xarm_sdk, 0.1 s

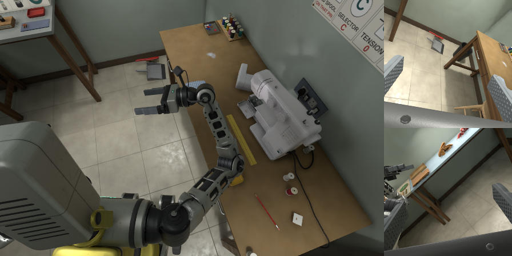R 410 -92 412, -7 99 -15, 92 0 -40, 110. L 179 366 410, 92 1 -39, 16 -92 36, 110. Base. Camera 58 -266 923, 45 1 -89, 5 -100 1
right.set_servo_cartesian([410.0, -92.0, 412.4, -110.7, -64.5, 22.8])
right.set_gripper_position(850)
left.set_servo_cartesian([178.8, 366.4, 410.1, 137.0, -58.1, 48.5])
left.set_gripper_position(850)
base.move(0.0, 0.0, 0.0)

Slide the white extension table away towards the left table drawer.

right.set_servo_cartesian([411.1, -91.8, 411.6, -110.6, -64.4, 22.8])
left.set_servo_cartesian([180.2, 366.1, 410.2, 137.1, -58.0, 48.4])
base.move(36.5, 0.0, 0.0)
